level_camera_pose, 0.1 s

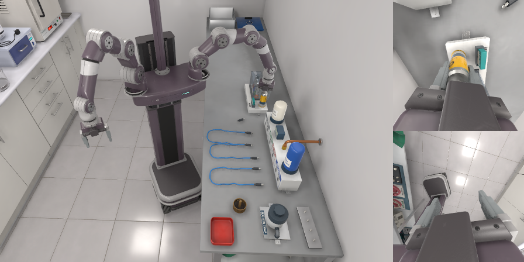R -476 916 848, 0 100 0, -93 0 -38, 94. L 442 1087 1403, 0 100 1, -94 0 35, 43. Base. Camera 1197, -1 71 71, 100 1 0
R381729462500600500407500462094 L610772601500600501406500535043 B500500500

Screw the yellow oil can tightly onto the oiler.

L610772601499600500416499554033
